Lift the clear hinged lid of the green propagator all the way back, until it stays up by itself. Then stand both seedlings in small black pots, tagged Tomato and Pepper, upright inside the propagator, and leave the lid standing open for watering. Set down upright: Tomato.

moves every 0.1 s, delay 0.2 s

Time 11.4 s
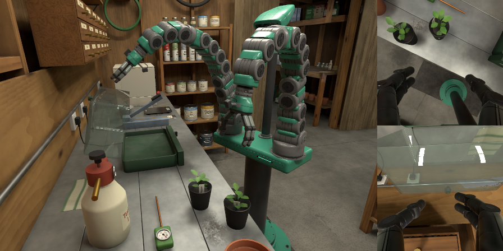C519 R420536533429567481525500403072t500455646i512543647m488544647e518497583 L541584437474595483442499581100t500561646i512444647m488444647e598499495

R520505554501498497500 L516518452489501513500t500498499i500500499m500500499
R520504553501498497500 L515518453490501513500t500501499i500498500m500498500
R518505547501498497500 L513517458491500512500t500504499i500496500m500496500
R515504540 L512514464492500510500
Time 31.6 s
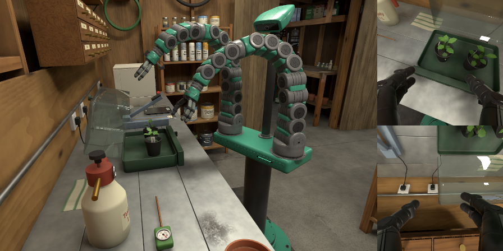C519 R433540566432571479529500404079t500451646i512548647m488547647e533490616 L488582518446579470452500588098t500558646i512444647m488443647e581505559

hold
hold
hold
hold
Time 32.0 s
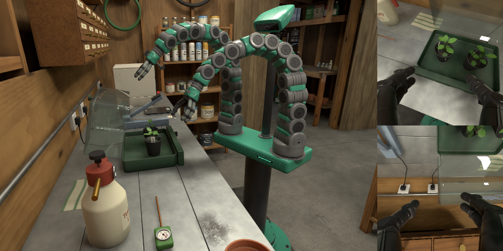C519 R433540566432571479529500404079t500451646i512548647m488547647e533490616 L488582518446579470452500588098t500558646i512444647m488443647e581505559

done
